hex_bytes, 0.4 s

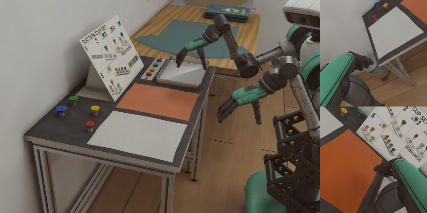R 165 615 1432, 0 100 0, -98 0 18, 96, tips 15 -12 123, 21 106 124, 4 106 125, -13 107 122, -28 104 102. L 277 580 952, 0 100 0, 98 0 -18, 96, tips 15 12 123, 21 -106 124, 4 -106 125, -13 -107 122, -28 -104 102. Base. Camera 772, 2 50 87, 100 -4 0

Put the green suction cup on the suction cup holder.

80080080080080080000080080080080080080080080080080080080080080080080080080080080080000080080080080080080080080080080080080080080080080E86B80C
